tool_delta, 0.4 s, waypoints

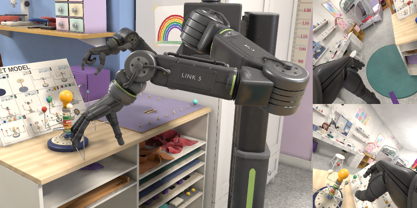R -246 257 1370, -33 89 -31, -88 -40 -23, 24, tips 12 14 104, 13 65 105, 5 36 63, -8 34 56, -18 33 50. L -124 309 777, 0 100 0, 100 0 3, 81, tips 13 10 103, 18 -89 104, 3 -90 105, -11 -90 102, -24 -88 86. Base. Camera 525, 1 27 96, 100 -2 0

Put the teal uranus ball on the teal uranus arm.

R285320514510467577499t500500500i500500500m500500499r499500500l500500500 L500500500500500500500 B500500500
